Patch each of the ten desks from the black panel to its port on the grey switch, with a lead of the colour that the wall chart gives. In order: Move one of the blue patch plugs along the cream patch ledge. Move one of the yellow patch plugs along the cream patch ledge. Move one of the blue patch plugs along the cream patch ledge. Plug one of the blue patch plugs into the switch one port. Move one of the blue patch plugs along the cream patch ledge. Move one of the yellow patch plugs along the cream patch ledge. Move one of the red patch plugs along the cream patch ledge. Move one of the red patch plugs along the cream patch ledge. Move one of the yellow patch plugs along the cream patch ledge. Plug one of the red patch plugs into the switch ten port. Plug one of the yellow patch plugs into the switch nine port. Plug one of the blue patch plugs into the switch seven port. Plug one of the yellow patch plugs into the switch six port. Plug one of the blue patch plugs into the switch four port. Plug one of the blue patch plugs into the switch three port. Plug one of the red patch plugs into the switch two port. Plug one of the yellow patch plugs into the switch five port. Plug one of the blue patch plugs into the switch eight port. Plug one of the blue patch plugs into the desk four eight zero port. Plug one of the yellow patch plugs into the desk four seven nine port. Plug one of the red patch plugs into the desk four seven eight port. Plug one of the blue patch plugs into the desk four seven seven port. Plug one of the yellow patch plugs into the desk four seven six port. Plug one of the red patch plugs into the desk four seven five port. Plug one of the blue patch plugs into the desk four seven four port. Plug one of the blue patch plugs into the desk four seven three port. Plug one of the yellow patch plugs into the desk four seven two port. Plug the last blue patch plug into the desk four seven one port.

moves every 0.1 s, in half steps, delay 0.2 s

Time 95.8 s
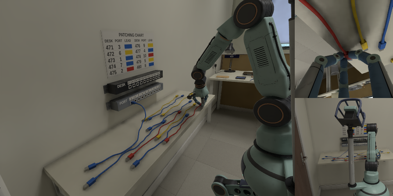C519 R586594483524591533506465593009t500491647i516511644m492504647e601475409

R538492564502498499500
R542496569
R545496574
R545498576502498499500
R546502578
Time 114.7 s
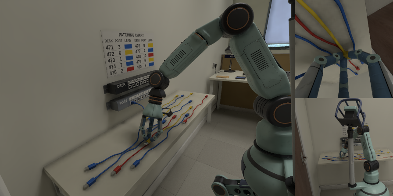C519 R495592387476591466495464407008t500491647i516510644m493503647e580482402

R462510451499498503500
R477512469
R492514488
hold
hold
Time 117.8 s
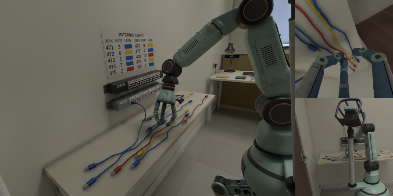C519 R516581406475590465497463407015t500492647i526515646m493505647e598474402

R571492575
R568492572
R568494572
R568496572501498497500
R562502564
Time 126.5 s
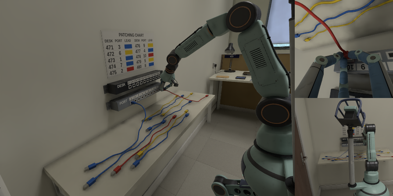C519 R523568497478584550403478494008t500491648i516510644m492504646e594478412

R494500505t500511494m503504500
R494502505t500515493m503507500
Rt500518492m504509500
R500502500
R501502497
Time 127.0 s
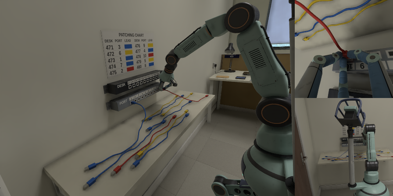C519 R522568498478584550403479494009t500489647i516508643m493502647e593478412

R501500497t500501500m501500500
R499500498t500501499m502498499
Rm503498498
Rt500505497
Rt500508496i503501499m505500498
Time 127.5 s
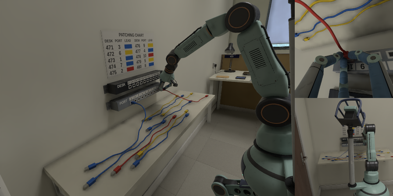C519 R522568498478584550403478494009t500490648i516510644m492504647e593478412

Rt500510495i509505499m506502498
Rt500512494i508505498m506502498
Rt500510495i509504498m506502498
Rt500502499i502501501m501500499
Rt500498501i497498503m500499500
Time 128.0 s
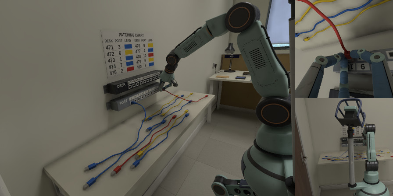C519 R523568498478584550403478494010t500494645i522513642m494505646e593478412

Ri493496502m499498500
Rt500498501i495497503
hold
Ri499499502
Ri498499501
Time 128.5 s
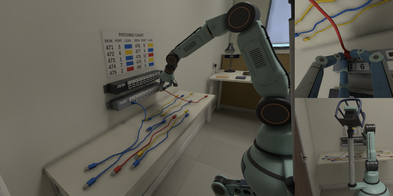C519 R523568497478584550403478494011t500492646i521512645m493505647e593478412

Ri498498501
Rt500501500
Ri497497499
R505498498497502503500t500502500i497498498
R513498494494502507500i498498497
R522502490487504515500
R526506488479506521500
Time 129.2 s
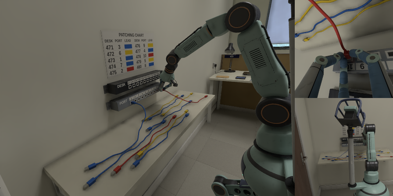C519 R523568497478584549403477495010t500492647i519512647m492504647e594478412

R519510494478506523500t500500499i501501501
R513514499476504524500
R507514501475500522500
R503514501477500521500
R497516499486504517500
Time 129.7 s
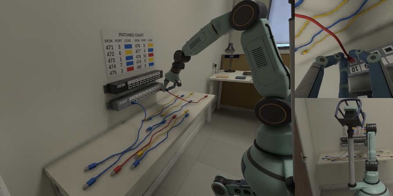C519 R528570495464586535409460505010t500492647i519511646m492505647e598476411

R495516494497508512500
R494512492501508508500
R497508493502506505500
R498506496
hold
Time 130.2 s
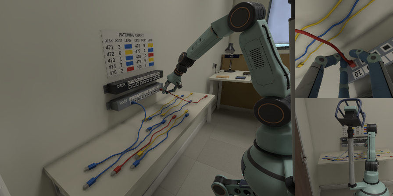C519 R527573494453584529415448513010t500492646i519512646m492505647e598477413

hold
hold
Ri489493498
Ri487492496
Ri487492495
Ri487492494
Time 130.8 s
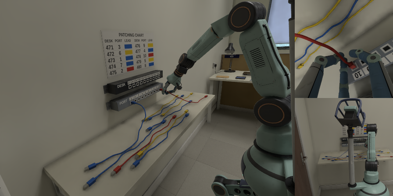C519 R527574493453583530416447513006t500492646i514508646m492505647e598477413

Ri490494495
hold
Rt500501500
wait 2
R497494497500502500500
R494488496
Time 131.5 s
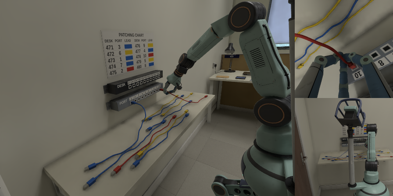C519 R527574493453583530416447513000t500490647i504502642m491504647e598477413

R492488497
R494492501
R495494502m504502500
Rm505505500
R496496502m506507500
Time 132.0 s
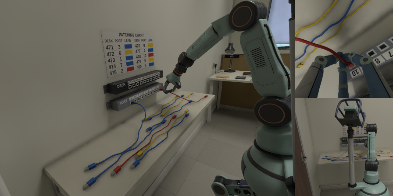C519 R526572493453583530416447514000t500490648i504501642m491502646e598477412

Rm507510499
Rm508512499
Rm507513499
hold
R495500502m506514498
R495500504m505514499
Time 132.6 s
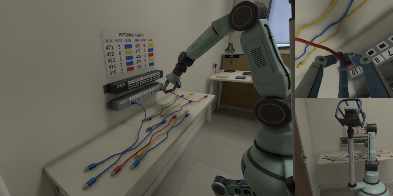C519 R526572493453583530416447515000t500490648i505502642m494503646e598477412

R494500505m504514500
R490500507m503514501
R488500508m501514503
Rm499515504
R490500507
Rm496517505
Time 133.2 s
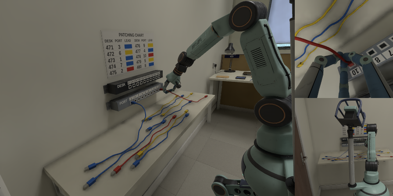C519 R526572493453583530416447515000t500490648i505501642m495503645e598477412

R491502509m494519505
R489502509m492520505
R487502510m491522505
R487500510m491522505
R487500510m491522505
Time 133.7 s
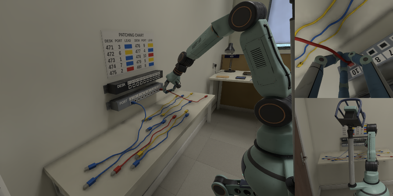C519 R526572494453583530416447515000t500490648i505500642m494503646e598477413

R486502508m491522504
Rm492522504
R487500506
hold
Rm494521505
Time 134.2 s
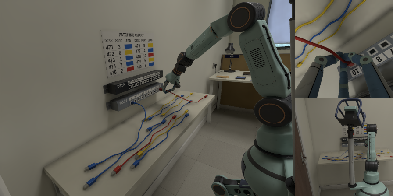C519 R525572494453583530416447515000t500490648i504501642m493504646e597477414

Rm495521505
Rm496520505
Ri509507505m497520505
Ri510507502m497520504
R487500506i510507502m496520504
Ri510507501m495521504
Ri512507502m494522504
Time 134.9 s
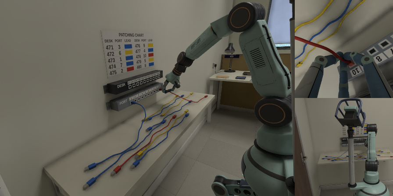C519 R525572495453583530416447515002t500490648i510505645m494503647e597477414

Ri511507502m493522503
Ri507504501m494521503
Rm493522503
Rm492522505
hold
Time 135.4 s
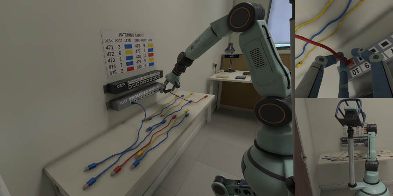C519 R525572495453583530416447515014t500491647i525514647m494503645e597477414

Rm495521505
Rm497520505
Rm498519504
R491498504m498519504
R501498502500500500500
R513492501m498519504
R519468498m497517504
R516446497500498500500m496511504
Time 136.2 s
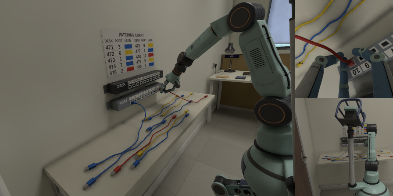C519 R526572495453583530416447515015t500491647i526515647m494507647e598477413

R509444491502488499500m496503502
R503472481501478497500m499491498
R495490480498470496500m502488497
R492498477498466496500m503492497
R491502475501466497500m502496498
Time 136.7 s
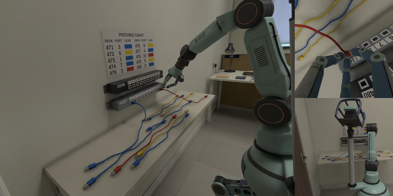C519 R529563492452583526415448508020t500492647i526515647m490513650e601475409

R490504474501464497500
R488504474500464496500m501499499
R489504476500464496500
R490504474501464497500
R490506474501466497500
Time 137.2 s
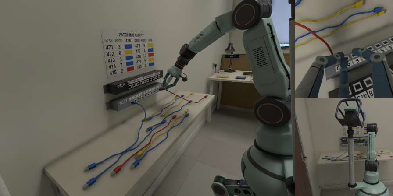C519 R526563484449586508416452476015t500492647i526515647m493505647e600476411

R488506474501466497500
R489508476501466497500
R489510476501464497500
R488512474503464497500
R488512474503464497500
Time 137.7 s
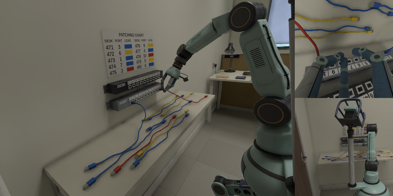C519 R523565478451587494425454452015t500492647i526515647m493505647e598477414

R490512474501464497500
R488514474501466497500
R488512474504466498500
R488514474504466498500
R490514474502466499500
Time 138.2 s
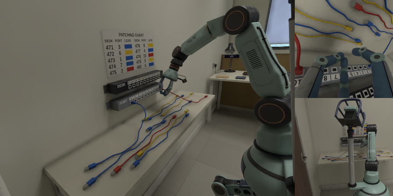C519 R520568470457588481445458428015t500492647i526515647m493505647e594480417

R489514476502464499500
R490516478504464498500
R493522484504464498500
R493526490504466500500
R496532495503470501500
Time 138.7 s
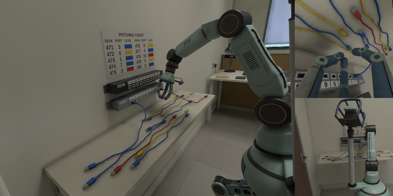C519 R518572463467590471472461412015t500492647i526515647m493505647e590482420

R497538497502476499500
R498540501502486499500
R500536500
R502520499
hold
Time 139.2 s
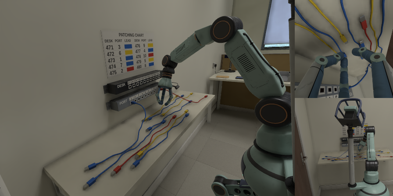C519 R517581461475591466494463407015t500492647i526515647m493505647e585487424

hold
R500510500
R500522500
R499536498
R499544498502502499500
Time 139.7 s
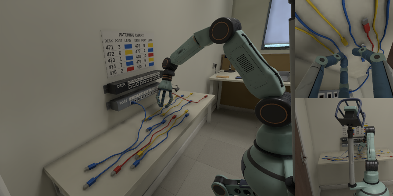C519 R517585461475591466494464407015t500492647i526515647m493505647e584488426

R500540500m500499500
R500532500
R500522500
R500514500
hold
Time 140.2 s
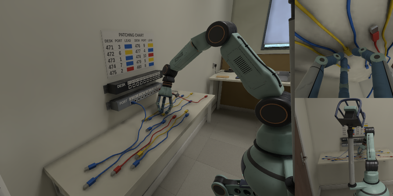C519 R517595461475591467493464407015t500492647i526515647m493505647e581490428

hold
Rt500499500
hold
Ri491495500
Rt500498501i488493498
Ri483490493
Ri483490491
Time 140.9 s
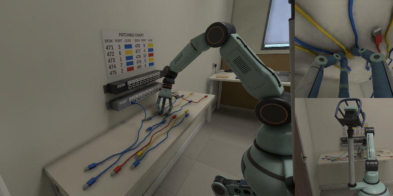C519 R517596461475591467493464407012t500492646i522513647m492505647e581491428

Ri483490491m502500499
Ri484489490m504501498
Rt500501500i485488490m506502497
Rt500503500m507503498
Rt500504499m509504498
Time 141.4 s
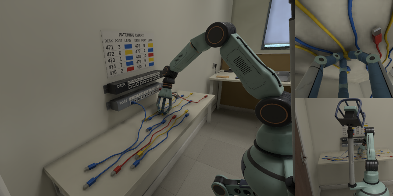C519 R517596461475591467493464407009t500490647i515511645m491503647e581491428

Rt500506498m510505497
hold
hold
hold
R499498498
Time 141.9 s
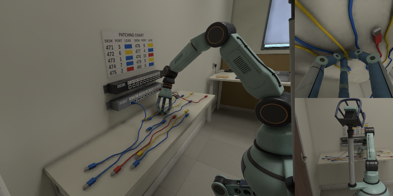C519 R517596461475591467493464407008t500492647i516511645m493505647e581491428

R500492500
R500480500t500501498m500499499
R499468503500502500500t500502497m500498499
R501466508501510502500t500504496
R503472516502520504500t500508495m503502500
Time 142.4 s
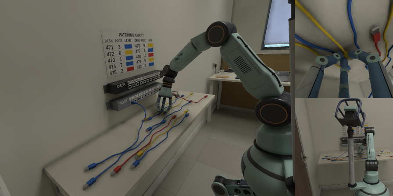C519 R517594461475591467493464407009t500490648i516510644m492504647e582490427

R504480524502528504500t500511494m506505500
R504488529502534505500t500514494m508507500
R504490529504536505500
R506490528504536505500
R505490526504536505500t500501501m501500499
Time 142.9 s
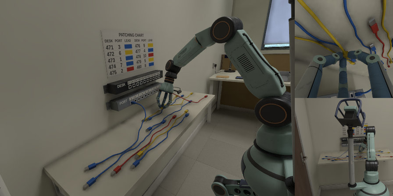C519 R518587467465590476472465410008t500491646i516510644m492504647e587485424

R505490526506536504500m501500498
R505488526506536504500m501500497
R506486524506536504500t500506497m503502497
R508486523508536503500t500510494m506504497
R507484521508536503500t500513492m508505498
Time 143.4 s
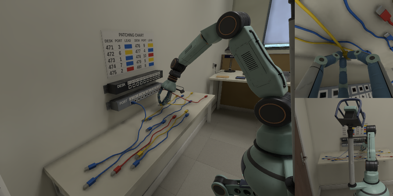C519 R519585474457590491448467421010t500488649i515509644m491502646e590482421

R506484519508536503500
R506482517508536503500
R505482515510536502500
R505482515510534502500
R505482515509536500500
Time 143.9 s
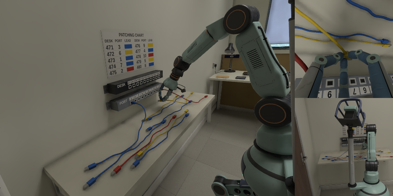C519 R520580481455588513425470442009t500491646i516510644m492505646e595479415

R507482515508536499500
R504478514508536499500
R501474513506536499500
R500472511506538499500
R500472509507536497500
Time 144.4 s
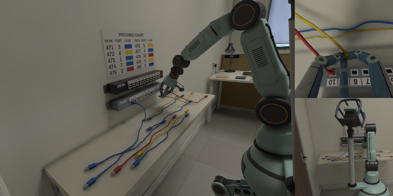C519 R522575485462586534409473467009t500492646i516510644m492505646e597476410

R500476509505530498500
R499482507504522498500
R500490504502512499500
hold
hold
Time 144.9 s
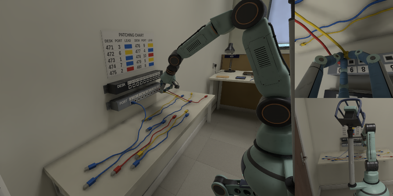C519 R522568488475584547403476493009t500492646i516510644m492505646e597476408

hold
hold
hold
hold
R495502504499498503500
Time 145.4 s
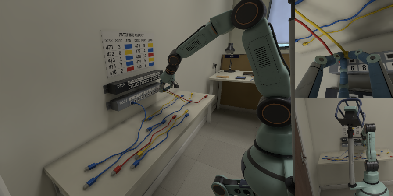C519 R522568488476584548403476495009t500492646i516510644m492505646e596476408

R493502508499496507500
R491502509499496507500
R491500509498498505500
R491500509
R492500506
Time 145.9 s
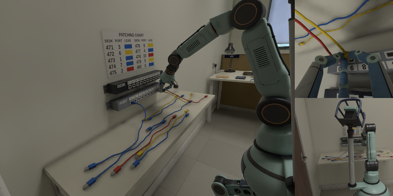C519 R521568490472584547404472493009t500492646i516510644m492505646e596476408

R493500503501500502500
R493500503t500501501m502499501
R494500505
R491500504t500503500m503499502
R491502504t500508496m504502501
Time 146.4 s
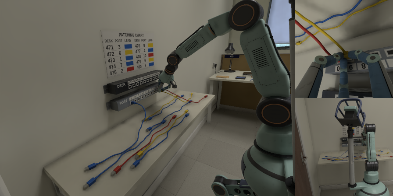C519 R519568491471583547405471493009t500490647i516509644m492504646e595477410

R492502506t500513493m504505501
R492502506t500517490m503508500
hold
R496504502
R504504498
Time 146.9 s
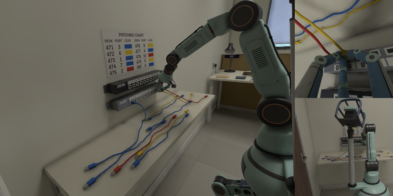C519 R518568492471583547405471493008t500489648i517506644m494501647e594477410

hold
hold
R499502498
hold
hold
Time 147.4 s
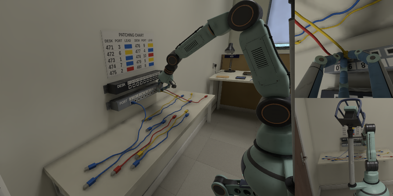C519 R518568492470583547405470492008t500491647i516509644m493504648e595477410

hold
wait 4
R502502499
R505502496
R508502494
R511500491
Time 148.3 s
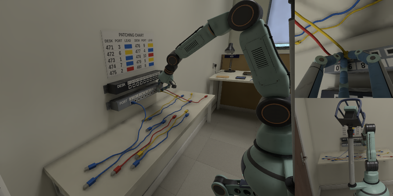C519 R518568491470583547405470492008t500492646i516511644m492505648e595477410

R513500490
R512500492
R509500496
R505500498
hold
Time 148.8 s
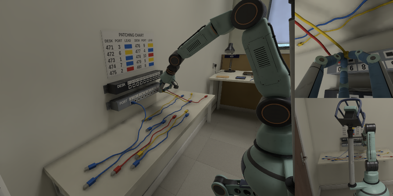C519 R521568489470583547405470492008t500492646i516511644m492505648e597476408

hold
hold
hold
R500500500503498501500
R500500500504496505500
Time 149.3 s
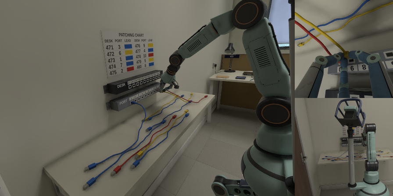C519 R521568489470583547405470492008t500492646i516511644m492505648e597476408

R502498499508492512500
R502498499511488515500
R500500500509490511500
R500500500506492508500
R500500500
